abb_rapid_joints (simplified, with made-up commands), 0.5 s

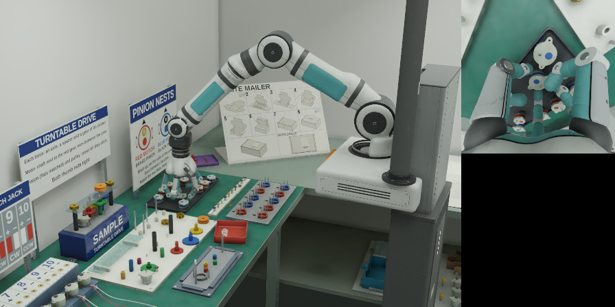R joints -12 52 84 0 44 18, 661 128 26, 0 0 -100, 100 -9 0, 41, tips 0 -28 146, 26 -8 109, 17 23 147, -17 23 147, -26 -8 109. Torso joints 671. Camera -348 1736 885, 43 -83 -35, -89 -46 0
MoveAbsJ [-12.0,52.2,83.9,-0.2,43.6,17.5], v10, fine, tool0;
g_MoveTo 40.6;
Set_thumb [0.0,-28.1,146.3];
Set_index [25.6,-8.4,108.8];
Set_middle [16.7,22.9,146.6];
Set_ring [-16.6,23.1,146.6];
Set_little [-25.6,-8.2,108.8];
Set_torso [670.9];

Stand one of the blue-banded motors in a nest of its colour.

MoveAbsJ [-12.0,52.2,83.9,-0.2,43.5,17.5], v10, fine, tool0;
g_MoveTo 14.4;
Set_thumb [0.0,-17.6,146.8];
Set_index [25.7,-8.4,108.7];
Set_middle [12.0,14.7,146.2];
Set_ring [-12.0,17.0,146.8];
Set_little [-25.8,-8.2,108.7];
